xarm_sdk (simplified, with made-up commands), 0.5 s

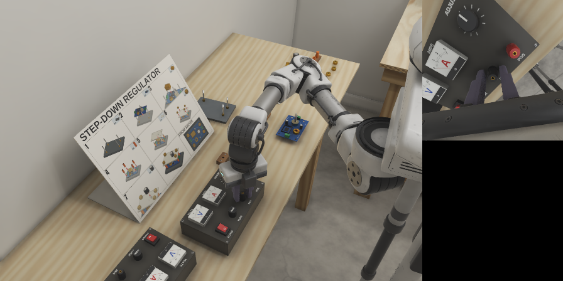R 534 97 83, 0 1 -100, -70 -72 0, 24. Base. Camera 309 726 930, 32 -64 -70, -91 -41 -4
arm.set_servo_cartesian([534.0, 96.6, 82.9, -179.8, 0.4, -44.3])
arm.set_gripper_position(189)
base.move(0.0, 0.0, 0.0)

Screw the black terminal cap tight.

arm.set_servo_cartesian([534.3, 96.8, 82.6, -179.7, -0.1, 17.0])
arm.set_gripper_position(3)
